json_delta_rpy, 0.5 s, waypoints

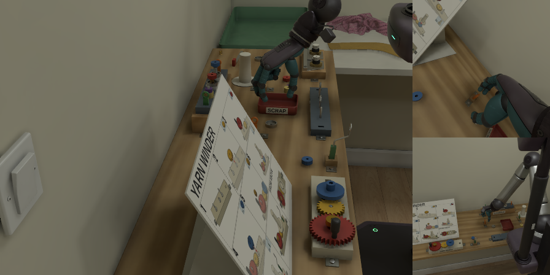R 440 223 123, 0 1 -100, 95 32 0, 50, tips 15 14 124, 23 79 125, 6 79 125, -10 40 66, -21 39 59. Base. Camera 407 1445 673, 15 -86 -48, -99 -15 -3

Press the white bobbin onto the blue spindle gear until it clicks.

{"arm": {"position": {"x": 63.4, "y": -205.8, "z": 7.4}, "rotation": {"roll": -0.4, "pitch": -0.2, "yaw": 0.8}, "grip": 0.53, "thumb": {"thumb_x": 0.0, "thumb_y": -0.2, "thumb_z": 0.0}, "index": {"index_x": 0.0, "index_y": 0.2, "index_z": 0.0}, "middle": {"middle_x": -0.1, "middle_y": 0.3, "middle_z": -0.4}, "ring": {"ring_x": 0.0, "ring_y": 0.0, "ring_z": 0.2}, "little": {"little_x": -0.5, "little_y": 0.0, "little_z": 0.1}}, "base": {"forward": -0.1, "left": 0.2, "turn_left": 0.0}}
